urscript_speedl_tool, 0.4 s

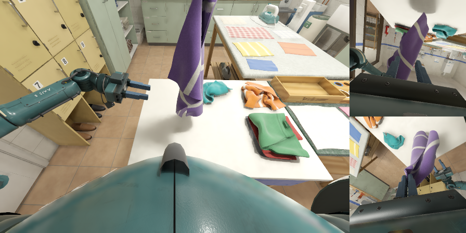R 72 14 344, -5 90 43, -54 34 -77, 4. L -104 307 356, 98 22 -4, 4 0 100, 40. Base. Head 0 52. Camera 1333, 0 78 62, 100 0 0

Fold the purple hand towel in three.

speedl(in_tool([0.000, 0.000, 0.000, 0.00, 0.00, 0.01]), a=5) # right
rq_move(255) # right
speedl(in_tool([0.000, 0.000, 0.000, 0.00, 0.00, 0.00]), a=5) # left
rq_move(161) # left
set_base([0.000, 0.000, 0.000])
set_head([0.00, 0.00])
